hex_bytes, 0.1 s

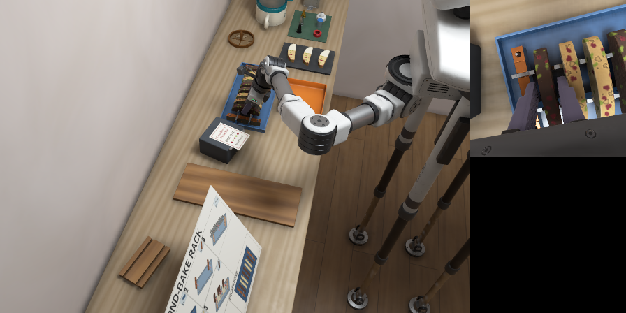R 64 1199 1208, -35 93 10, 25 -1 97, 26. Base. Camera 2107, 1 77 63, 100 -2 0

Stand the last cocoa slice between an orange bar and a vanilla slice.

800800800800800800B8E800800800
